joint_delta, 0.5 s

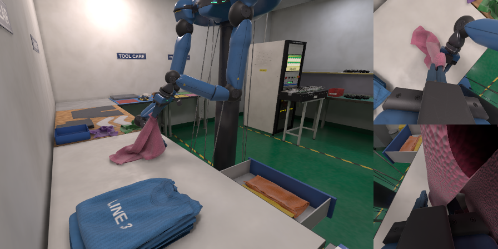R joints 3 9 48 53 -83 -125, 382 -56 828, -18 80 -57, 97 22 0, 45. L joints -29 -3 114 15 -85 -32, 420 -42 1032, 25 -43 -87, -89 -46 -2, 4. Torso joints 845. Base. Camera 898 840 1278, -59 -75 -29, -78 62 -1

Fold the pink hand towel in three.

R495501495503506499485 L500500500500500502496 B500500500
